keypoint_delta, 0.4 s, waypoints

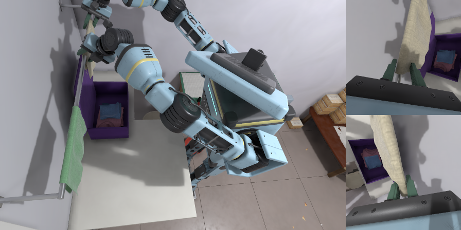R -298 580 827, -47 86 -21, -86 -50 -9, 17. L -262 567 631, -70 65 29, 70 71 9, 36. Base. Camera 1139, 11 82 56, 99 -13 0

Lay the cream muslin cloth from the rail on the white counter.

R498501497497498499505503500 L501505500500500500500500500 B500500500
